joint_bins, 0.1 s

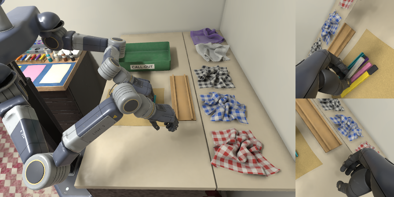R joints 43 73 -61 81 65 -78 3, 603 -214 86, 0 1 -100, 91 42 0, 21, tips 15 29 124, 21 65 125, 4 65 125, -13 66 122, -27 68 109. L joints 0 76 -75 83 33 -102 59, 525 -34 43, 3 27 -96, -99 11 0, 4, tips 15 -38 124, 20 -58 125, 4 -56 126, -13 -51 122, -28 -53 109. Torso joints 560. Base. Camera 602 -637 641, -7 71 -70, 100 4 -7

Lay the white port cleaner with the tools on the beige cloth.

128 128 128 128 128 128 128 57 128 128 128 128 128 128 128 128 128 128 128 128 128 128 128 130 126 127 130 128 131 125 0 128 128 128 128 128 128 128 128 128 128 128 128 128 128 128 128 128 128 128
